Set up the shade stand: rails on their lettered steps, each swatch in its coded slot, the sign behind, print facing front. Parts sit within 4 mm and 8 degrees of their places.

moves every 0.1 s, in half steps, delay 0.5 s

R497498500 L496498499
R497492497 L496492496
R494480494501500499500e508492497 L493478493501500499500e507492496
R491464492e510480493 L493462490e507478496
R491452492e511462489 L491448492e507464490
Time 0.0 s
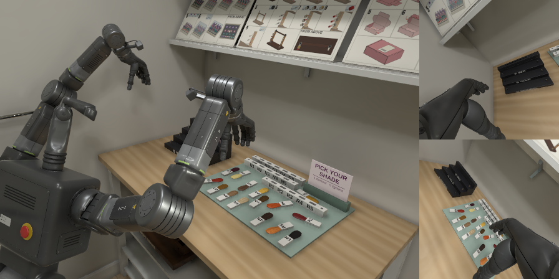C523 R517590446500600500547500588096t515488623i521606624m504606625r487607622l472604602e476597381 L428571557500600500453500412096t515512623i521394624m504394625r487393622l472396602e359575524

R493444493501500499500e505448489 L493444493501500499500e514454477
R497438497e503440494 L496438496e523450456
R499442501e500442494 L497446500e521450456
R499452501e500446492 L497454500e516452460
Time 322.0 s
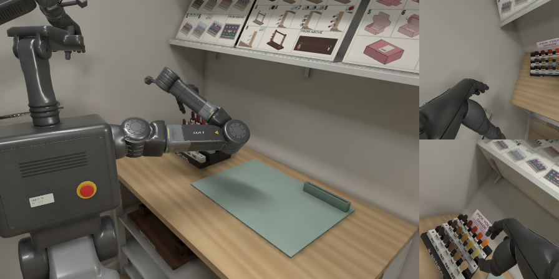C523 R479590550516592534541462583052t515514624i524580626m506580625r490540566l479539560e520597485 L383535519500600508498508400096t515512623i521394624m504394625r487393622l472396602e323523449

hold
hold
hold
hold
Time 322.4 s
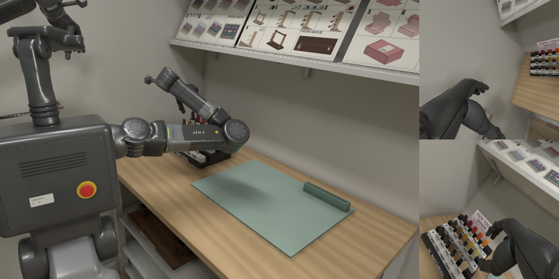C523 R478590550516592534541462583052t515514624i524580626m506580625r490540566l479539560e520597485 L383535519500600508498508400096t515512623i521394624m504394625r487393622l472396602e323523449

hold
hold
hold
hold
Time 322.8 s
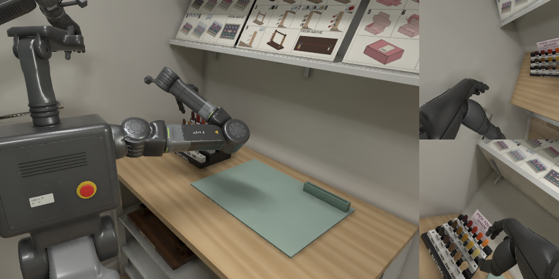C523 R478590550516592534541462583052t515514624i524580626m506580625r490540566l479539560e520597485 L383535519500600508498508400096t515512623i521394624m504394625r487393622l472396602e323523449

hold
hold
hold
hold
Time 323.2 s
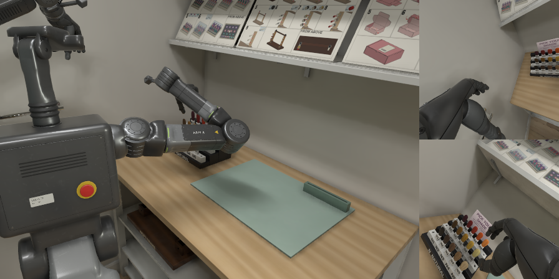C523 R478590550516592534541462583052t515514624i524580626m506580625r490540566l479539560e520597485 L383535519500600508498508400096t515512623i521394624m504394625r487393622l472396602e323523449

done
